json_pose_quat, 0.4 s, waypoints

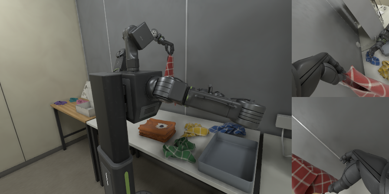R 518 -75 317, -9 100 0, 100 9 0, 70, tips 12 -2 104, 18 80 105, 3 81 105, -11 81 102, -23 81 90. L 524 154 585, 19 -6 -98, -66 73 -18, 0, tips 12 -30 105, 18 -40 105, 3 -40 106, -11 -38 102, -24 -40 92. Base. Camera -357 -608 547, 60 76 -25, 77 -63 -6
{"right": {"position": [0.518, -0.075, 0.317], "rotation": [0.522, -0.476, -0.523, -0.478], "gripper": 0.070, "thumb": [0.012, -0.002, 0.104], "index": [0.018, 0.080, 0.105], "middle": [0.003, 0.081, 0.105], "ring": [-0.011, 0.081, 0.102], "little": [-0.023, 0.081, 0.090]}, "left": {"position": [0.524, 0.154, 0.585], "rotation": [0.079, -0.363, 0.926, -0.065], "gripper": 0.000, "thumb": [0.012, -0.030, 0.105], "index": [0.018, -0.040, 0.105], "middle": [0.003, -0.040, 0.106], "ring": [-0.011, -0.038, 0.102], "little": [-0.024, -0.040, 0.092]}, "base": [0.000, 0.000, 0.000]}

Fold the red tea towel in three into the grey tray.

{"right": {"position": [0.523, -0.078, 0.326], "rotation": [0.553, -0.441, -0.551, -0.443], "index": [0.018, 0.081, 0.105]}, "left": {"position": [0.509, 0.137, 0.589], "rotation": [0.114, -0.238, 0.961, -0.081], "thumb": [0.017, -0.061, 0.089], "index": [0.016, -0.024, 0.097], "middle": [0.004, -0.030, 0.101], "ring": [-0.010, -0.039, 0.102], "little": [-0.023, -0.041, 0.092]}}
